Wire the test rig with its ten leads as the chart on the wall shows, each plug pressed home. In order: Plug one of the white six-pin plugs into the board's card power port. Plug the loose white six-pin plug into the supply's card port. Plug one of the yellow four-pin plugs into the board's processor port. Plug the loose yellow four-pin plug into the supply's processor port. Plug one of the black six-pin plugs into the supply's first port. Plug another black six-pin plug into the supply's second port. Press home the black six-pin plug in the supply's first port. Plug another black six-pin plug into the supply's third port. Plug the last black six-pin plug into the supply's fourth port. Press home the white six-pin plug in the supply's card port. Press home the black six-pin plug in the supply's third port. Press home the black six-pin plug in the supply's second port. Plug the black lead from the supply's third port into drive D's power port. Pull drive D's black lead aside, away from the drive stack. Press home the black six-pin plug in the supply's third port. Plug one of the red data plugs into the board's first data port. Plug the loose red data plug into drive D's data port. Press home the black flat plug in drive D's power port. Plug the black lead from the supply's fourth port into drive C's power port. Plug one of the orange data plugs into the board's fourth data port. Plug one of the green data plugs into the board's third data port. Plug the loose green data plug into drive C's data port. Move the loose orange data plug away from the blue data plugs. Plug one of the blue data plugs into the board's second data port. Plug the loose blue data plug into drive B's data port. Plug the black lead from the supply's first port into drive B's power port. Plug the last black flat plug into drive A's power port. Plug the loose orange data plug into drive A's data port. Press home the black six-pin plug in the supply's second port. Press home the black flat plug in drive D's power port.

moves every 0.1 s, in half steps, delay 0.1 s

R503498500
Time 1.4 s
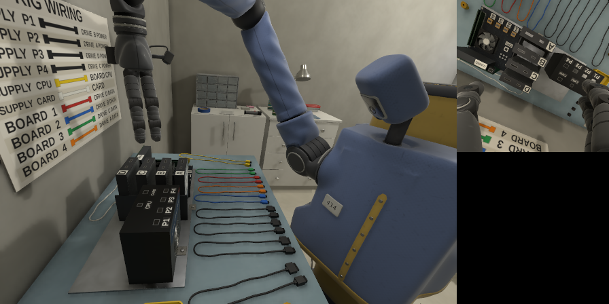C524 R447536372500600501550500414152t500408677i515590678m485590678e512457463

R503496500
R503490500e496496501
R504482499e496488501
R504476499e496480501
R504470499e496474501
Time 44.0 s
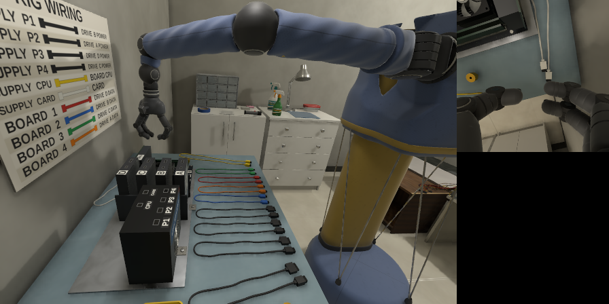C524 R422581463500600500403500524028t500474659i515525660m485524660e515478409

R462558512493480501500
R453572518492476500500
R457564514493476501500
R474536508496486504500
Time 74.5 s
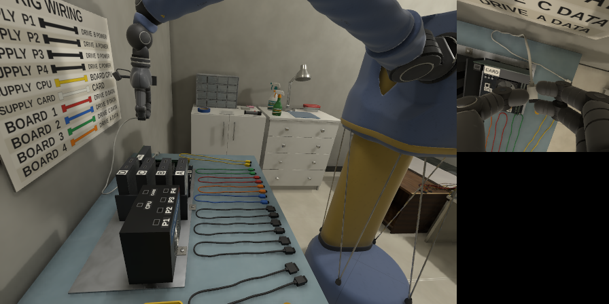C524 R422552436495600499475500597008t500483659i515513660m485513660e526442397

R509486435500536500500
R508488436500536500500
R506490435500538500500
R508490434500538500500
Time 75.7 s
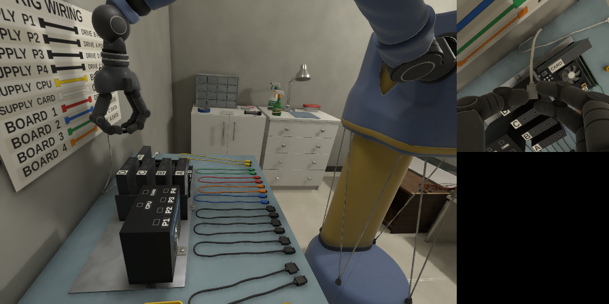C524 R426551392496600504558499581008t500483659i515513660m485513660e539428383

R506504432499536501500
R505504434500536500500
R505506434500538500500
R506506435499538501500
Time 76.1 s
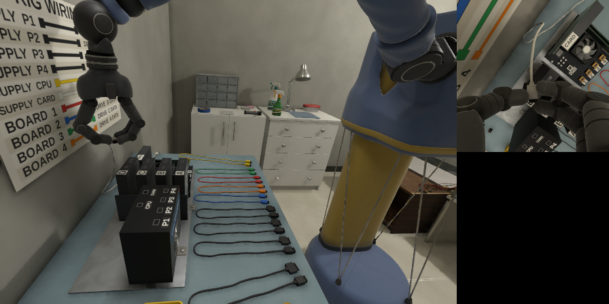C524 R426553377497600505579500562008t500483659i515513660m485513660e540427381

R508504434499538501500
R508506434499538501500
R506510432499538501500
R505522436499536501500
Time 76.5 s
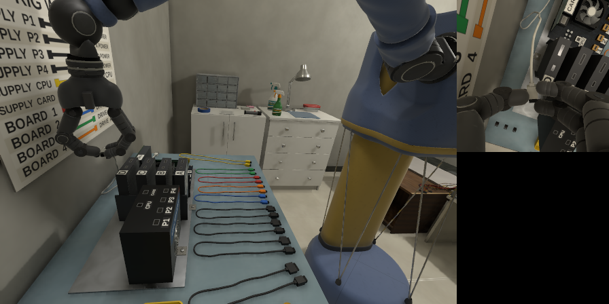C524 R427555362498600505593500537008t500483659i515513660m485513660e540427380

R504542443499534501500
R502562456500528500500
R500576477499518501500
R500586497499508501500
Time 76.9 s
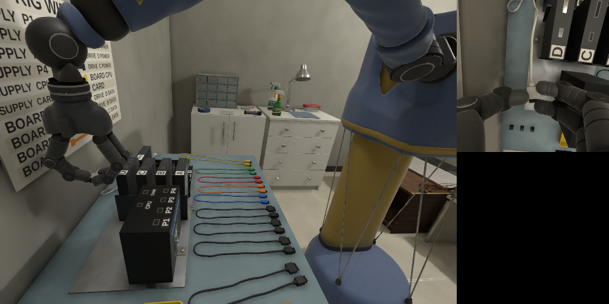C524 R427566350499600506599500514008t500483659i515513660m485513660e537435379

R500586503
R500586506499502501500
R500586506
R500572506497502500500
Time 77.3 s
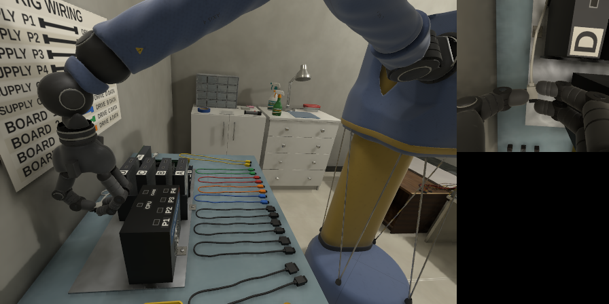C524 R427586350499600506599500511008t500483659i515513660m485513660e533448378

R501536504
hold
Ri500493497m500494497
Rt500506497i500495498m500496498
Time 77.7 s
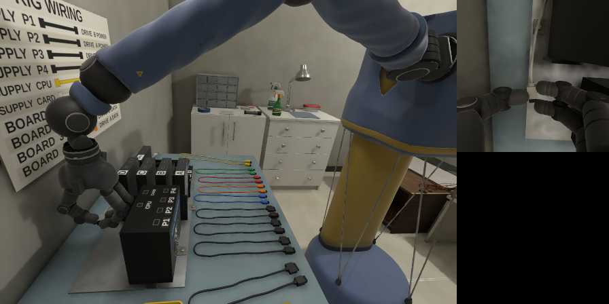C524 R426594351500600505599500510008t500483659i515513660m485513660e531455378

hold
hold
R501498501
hold
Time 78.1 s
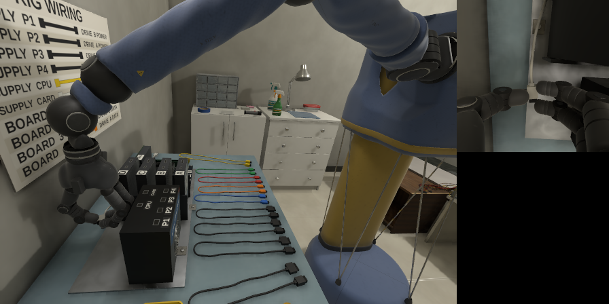C524 R426594351499600505599500510008t500483659i515514660m485513660e531455378

R503496503
hold
hold
R514504478
R525514454
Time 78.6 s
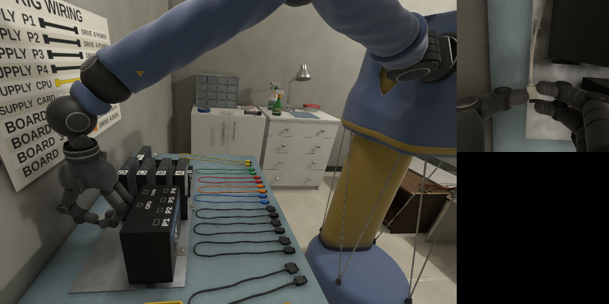C524 R426594350499600505599500510008t500483659i515514660m485513660e531455379

R525522451501500501500
R520530463
R514530478
R509524492i500494497m500495497
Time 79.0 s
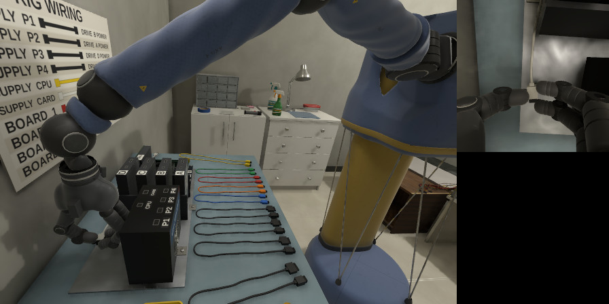C524 R430600340499600506599500510008t500483659i515514660m485513660e533459373

R504516501
R504510507
R504504507
hold
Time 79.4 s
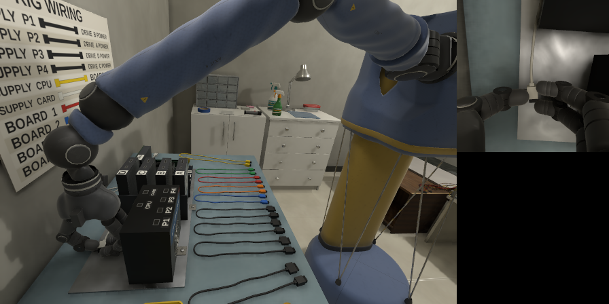C524 R431605341499600506599500510008t500483659i515514660m485513660e532463373

hold
hold
R504498501t500503499i500497499m500498499
Rt500500501i500499500m500499500
R504498501t500498500i500501500m500501500
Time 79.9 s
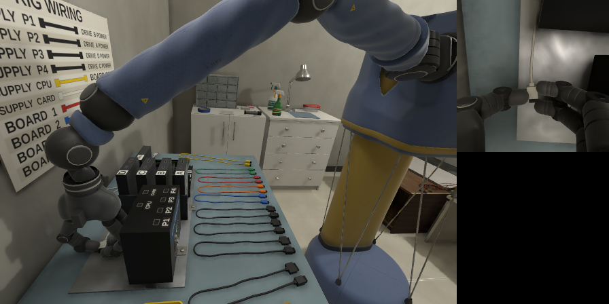C524 R431605340499600505599500510009t500483659i515514661m485513660e532463373

Rt500497499i500503500m500503500
R504496507t500497499i500504500m500504500
R503496514t500493500i500509500m500509500
R503496517t500495500
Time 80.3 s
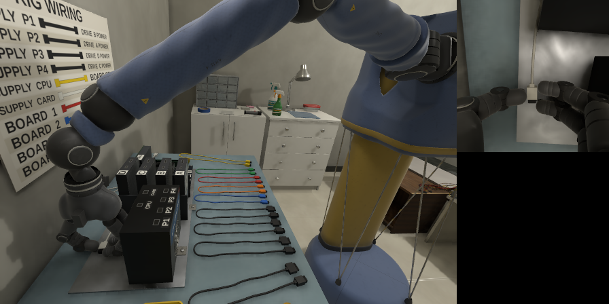C524 R431605341499600506599500510016t500479659i515517661m485517660e532463373

R503496517t500497500i500505499
R504500513
R504502510
hold
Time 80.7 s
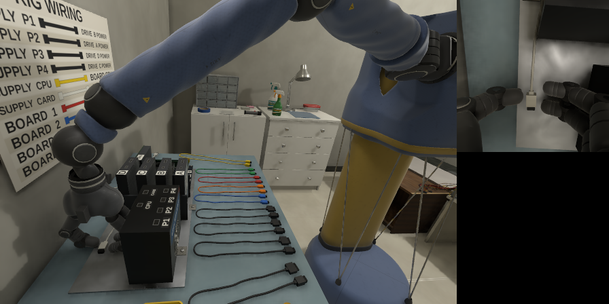C524 R431606344499600505599500510026t500475659i515523660m485523659e532462374

hold
Rm500501501
Rt500501500
R503498503500498500500
R503496503500492500500m500502502
R504492504500486500500
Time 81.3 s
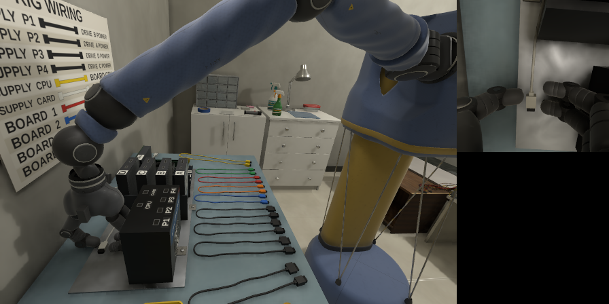C524 R431606344499600505599500511025t500475659i515524660m485523659e532463374

R504494504
R504498504
R503500503
R503502503m500501500
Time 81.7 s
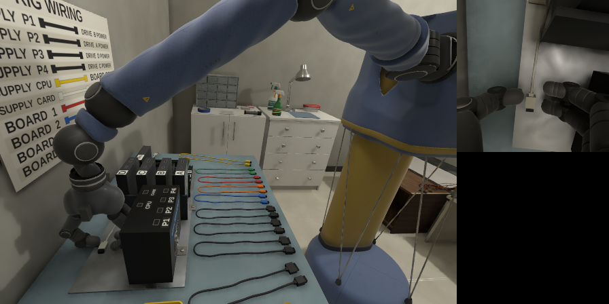C524 R431605345499600505599500517026t500476659i515524660m485524660e532462373

Rm500500501
Rm500500501
Rm500500501
hold
Rt500504500i500496500m500496501
Rt500505500i500495500
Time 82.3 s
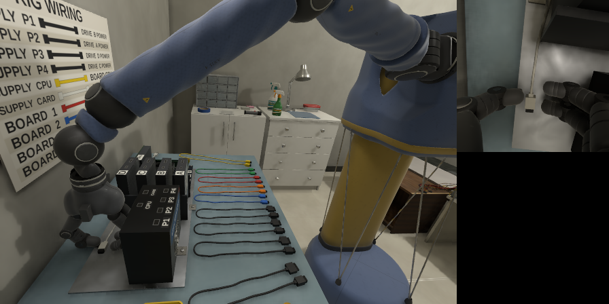C524 R431606345499600505599500517025t500476659i515524660m485524659e532463374

Rm500496501
Rt500503500i500495500m500496501
Rt500502500i500495500m500496501
Rt500503500i500495500m500496501
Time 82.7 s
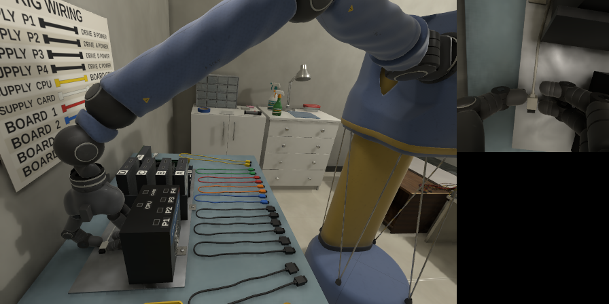C524 R431606345499600505599500517014t500481659i515517660m485518659e532463374

Rt500503500i500495500m500496501
Rt500499500i500495500m500501501
Rt500498500i500495500
Ri500495500
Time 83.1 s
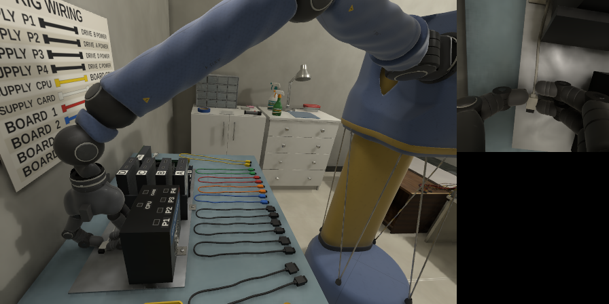C524 R431606345499600505599500517010t500482659i515512660m485516660e532463374

Ri500495500
Ri500495500
Ri500494500
Rt500503499i500498498m500499500
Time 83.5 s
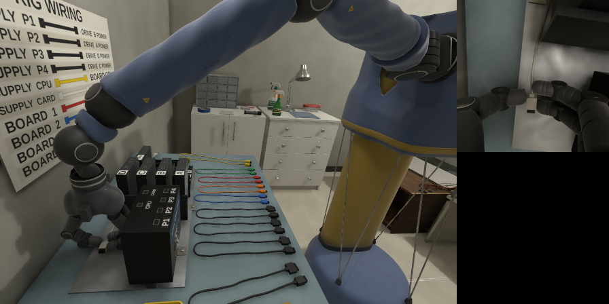C524 R431606345499600505599500517009t500480658i515507661m485516659e532463374

Rt500509496i500495496m500495498
Rt500513494i500492494m500491496
Rt500513493i500490494m500489495
Rt500512494m500489496
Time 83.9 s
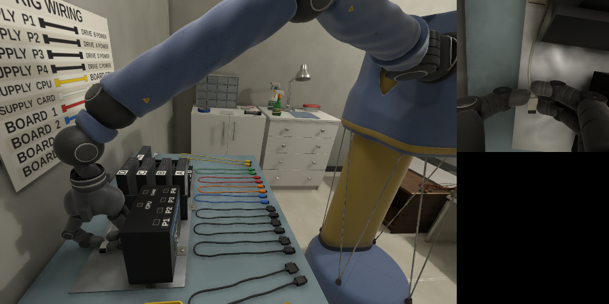C524 R431606345499600505599500517005t500484657i515506659m485516659e532463374

hold
hold
R504492501t500511494
R503486503
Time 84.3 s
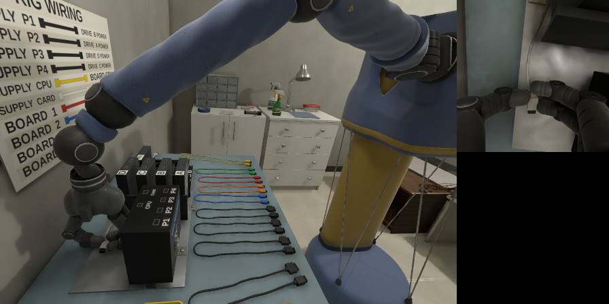C524 R431606345499600505599500517003t500485657i515505659m485516659e532463374

R503476503
R504468507
R504462510
R503462511
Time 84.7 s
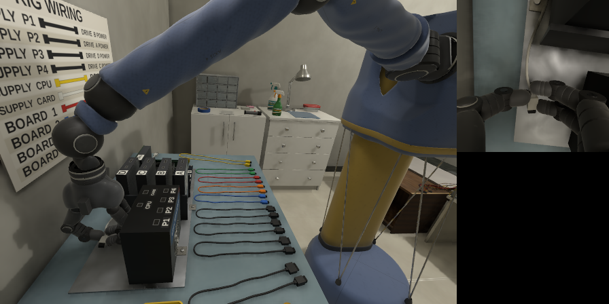C524 R430601346499600505599500517003t500485657i515505659m485516660e533459373

R501474507
hold
hold
R503496503
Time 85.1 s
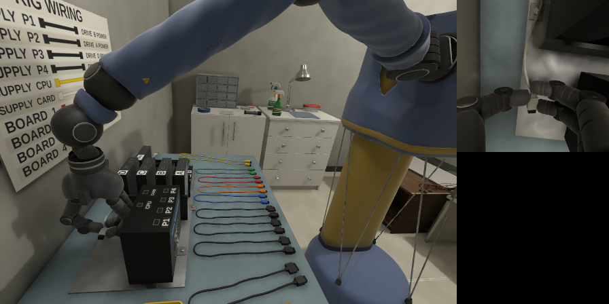C524 R430597347499600505599500517003t500485657i515505659m485516660e533456374

hold
R506482497507492502500
R507464490520482503500
R507452482527478507500
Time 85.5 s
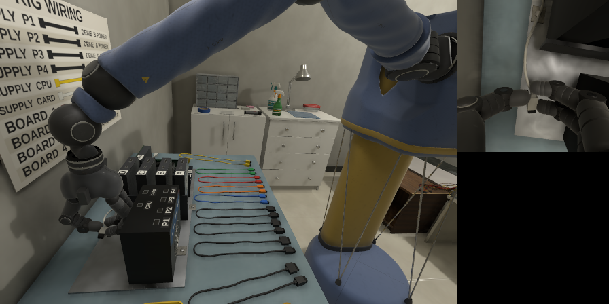C524 R430595346498600509598500521003t500485657i515505659m485516660e534456372

R509452483528476509500
R509452486528476509500
R507452487528476509500
R507452487528474512500
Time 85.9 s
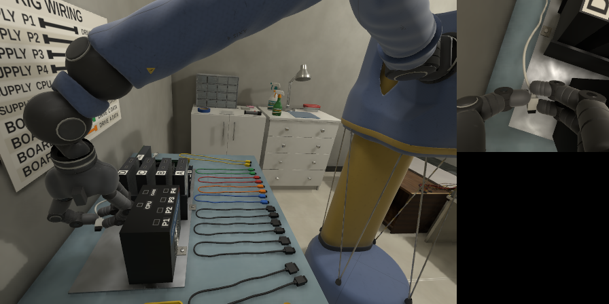C524 R431585343489596527593500538003t500485657i515505659m485516660e545455358

R510452487527474513500
R514452486527476516500
R517454489527476516500t500512494i500490494m500488494
R517456489525476517500
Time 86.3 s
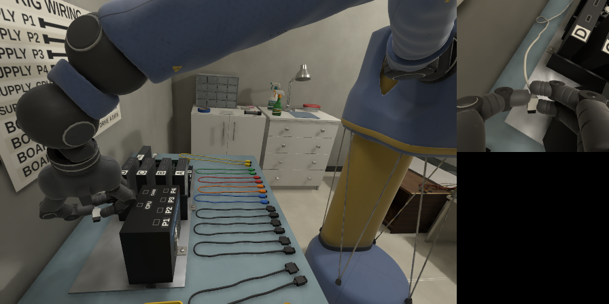C524 R432575340473587541584500555003t500485657i515505659m485516660e560457341

R518458493524476519500
R523458492524476519500e587546435
R527458493522476520500
R530458496521476521500
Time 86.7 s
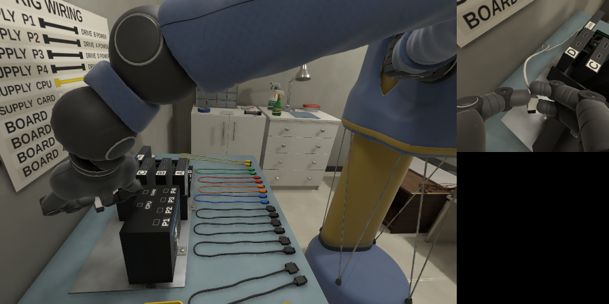C524 R436566338455575549573499569002t500485657i515504659m485516660e581463325

R531460498521476521500
R534464498520476523500
R534466500519476526500
R537470503519476526500
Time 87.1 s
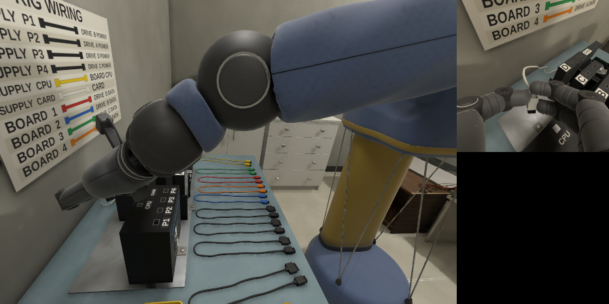C524 R442558337435559548559499581002t500485657i515504659m485516660e605474312

R538476505517476526500
R540484506514476526500
R539488509514476526500
R542496512514476528500
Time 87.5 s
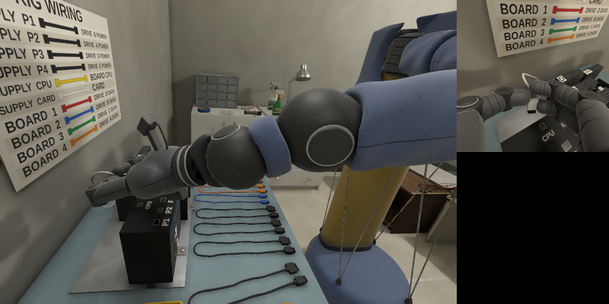C524 R449554338418540540543499590002t500485657i515504659m485516660e627492306

R542504515511476528500
R544510516510476530500e572616516
R544514519510476530500e565622526
R539520526507476530500
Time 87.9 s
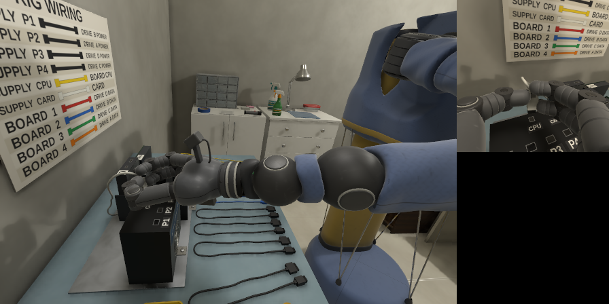C524 R458554340405519526526498597002t500485657i515504659m485516660e646514307

R529524533505476528500
R505524537504482524500
R477518539501490516500
R460512539500494508500
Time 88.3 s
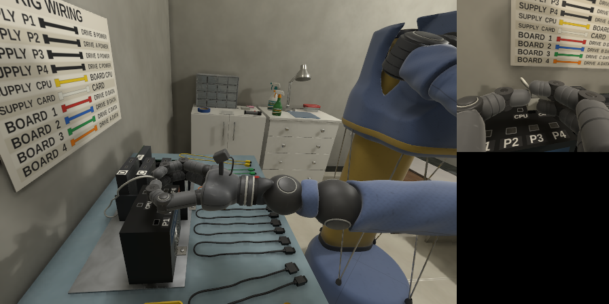C524 R462559346401502512512498599002t500485657i515504659m485516660e655540315

R456510538
R470504527
R487498513
R500496503500500500500
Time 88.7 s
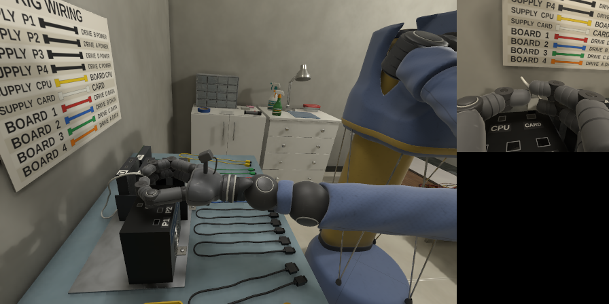C524 R454561352400499510510498599002t500485657i515504659m485516660e646548319

hold
hold
hold
hold
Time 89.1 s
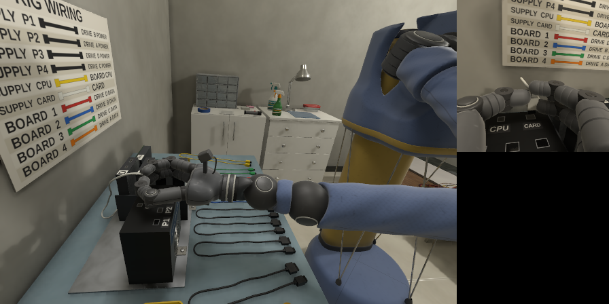C524 R454561352401499510510498599002t500485657i515504659m485516660e646548319

R500494503
hold
hold
hold
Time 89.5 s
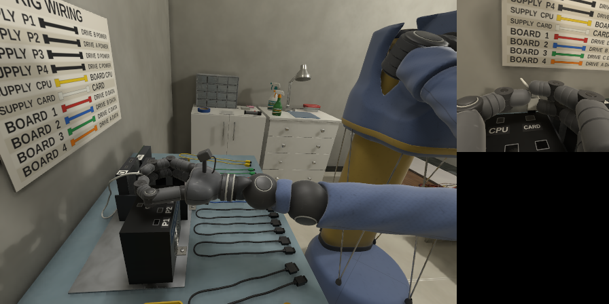C524 R453561352401499510510498599002t500486657i515503659m485516660e646548319

R503504500506506509500
R504510499510510516500e498534518
R504508499508508511500
hold
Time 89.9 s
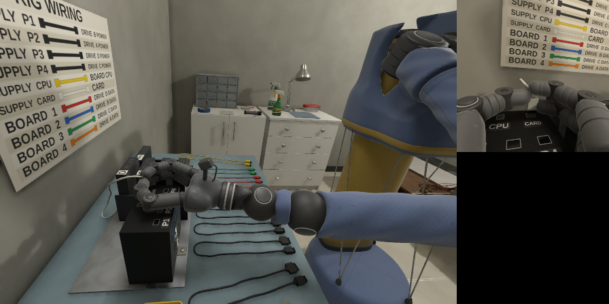C524 R454563352401493514515494599002t500486657i515503659m485516660e646552321

hold
hold
hold
R503500503500500503500
R503502503503500506500
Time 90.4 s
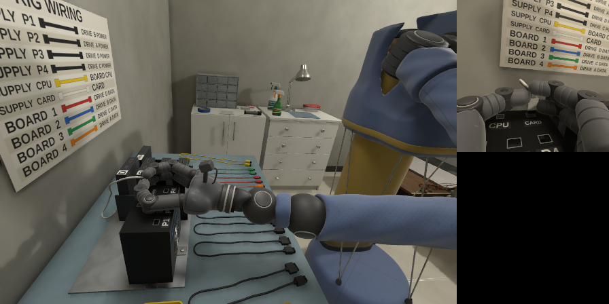C524 R454563352401492515515494599001t500486657i515503659m485516660e646552321

R503502500501500504500
R503502500
R503502503
R501502504
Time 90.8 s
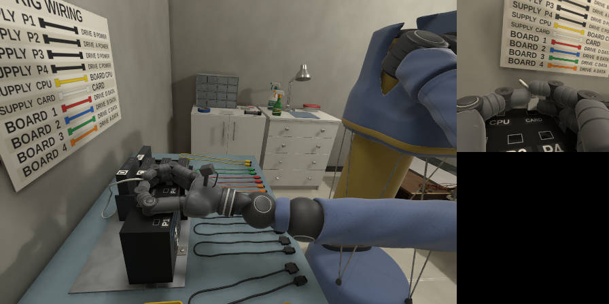C524 R454564351402489515516493599001t500486657i515503659m485516660e646555323

R500504503
R501504501
hold
hold
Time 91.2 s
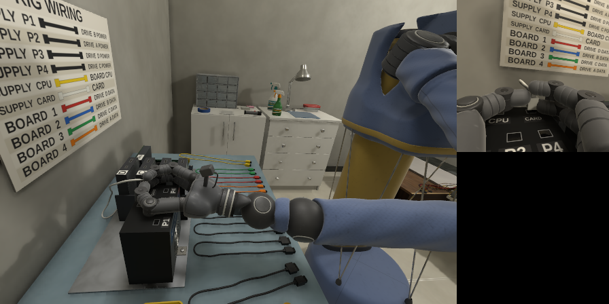C524 R454564352402489515516493599001t500486657i515503659m485516660e646555323

R503504500
R503506500
R501508501
hold
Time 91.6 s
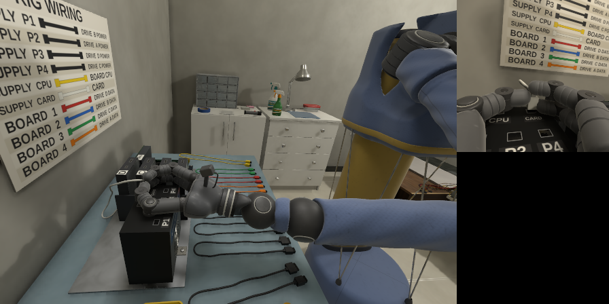C524 R454564352402489515516493599001t500486657i515503659m485516660e646555323

R501510501
hold
R501510501
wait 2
R501512501
hold
R501514501
R501516501
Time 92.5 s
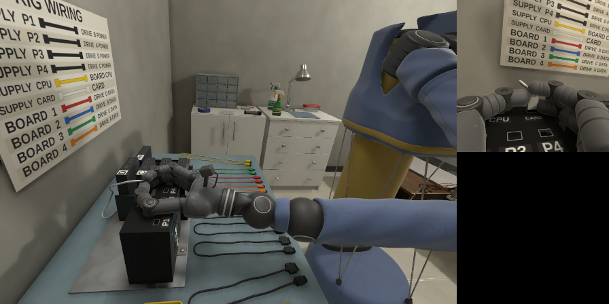C524 R454564352402490515515493599001t500486657i515503659m485516660e646555323

hold
R501518501
hold
hold
hold
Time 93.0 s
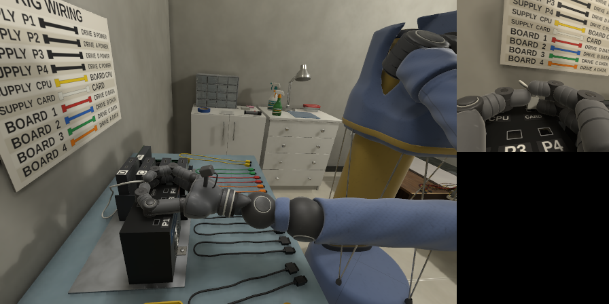C524 R454565352402490515515493599001t500486657i515503659m485516660e646555323

R501506501t500510494i500494496m500489494
R501500501t500501498i500506499m500497497
R501498501t500490502i500519501m500507499
R503498500t500487501i500520501m500510499
